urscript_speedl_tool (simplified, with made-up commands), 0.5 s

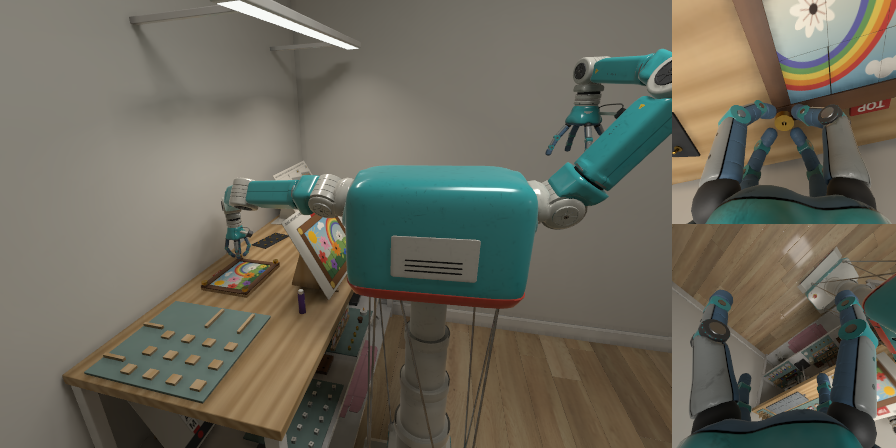R 682 190 1024, 0 100 0, -97 0 23, 126, tips 0 -73 123, 72 0 123, 0 72 123, -72 0 123. L -428 615 1336, 0 100 -1, 18 -1 -98, 27, tips 0 20 123, 21 0 123, 0 -20 123, -20 0 123. Base. Camera 654, -1 35 94, 100 4 0

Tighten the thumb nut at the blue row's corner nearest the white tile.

right: speedl(in_tool([0.000, 0.000, 0.000, 0.00, 0.00, 0.00]), a=5)
right: rq_move(0)
right: set_thumb([0.000, 0.000, 0.000])
right: set_index([0.000, 0.000, 0.000])
right: set_middle([0.000, 0.000, 0.000])
right: set_ring([0.000, 0.000, 0.000])
left: speedl(in_tool([-0.001, 0.000, 0.003, -0.01, -0.01, 0.54]), a=5)
left: rq_move(223)
left: set_thumb([0.000, -0.016, -0.003])
left: set_index([-0.016, 0.000, -0.003])
left: set_middle([0.000, 0.014, -0.004])
left: set_ring([0.014, 0.000, -0.004])
set_base([0.000, 0.000, 0.000])
